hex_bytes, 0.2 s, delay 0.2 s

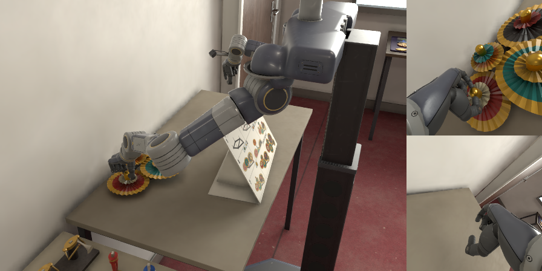R 112 734 1743, 0 100 -1, -16 1 99, 22, tips 17 21 106, 17 73 107, 7 43 74, -10 40 66, -21 39 60. L -280 887 1221, 1 100 0, 67 -1 -75, 11, tips 17 -28 106, 18 -65 107, 7 -44 63, -10 -42 56, -22 -42 51. Base. Camera 1735, 0 50 86, 100 0 0

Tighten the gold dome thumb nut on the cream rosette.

7FD803801800800800C4F8008008008008008008008008008008008008008008008057F57F57FC7FDA64FFF800800800800800800800800800800800800800800800800800800
